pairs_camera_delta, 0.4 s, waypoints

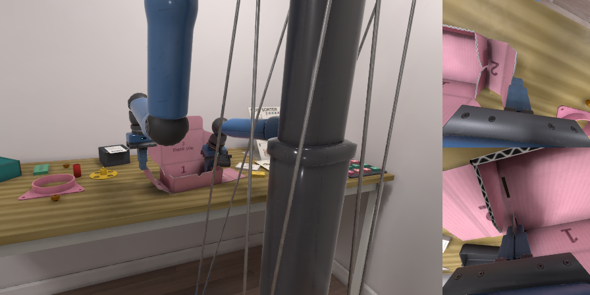R -57 92 1142, -26 78 58, -85 10 -51, 6. L -286 67 935, -3 97 25, -84 11 -54, 0. Base. Camera 1194, 3 -97 -25

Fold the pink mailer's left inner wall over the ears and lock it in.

R: position x=-1 y=+4 z=+1 rotation rx=-0.3 ry=-0.8 rz=+0.5 grip=-6 | L: position x=+14 y=-7 z=+28 rotation rx=+16.6 ry=+1.3 rz=-11.1 grip=+38 | base forward=+0 left=+0 turn_left=+0.0
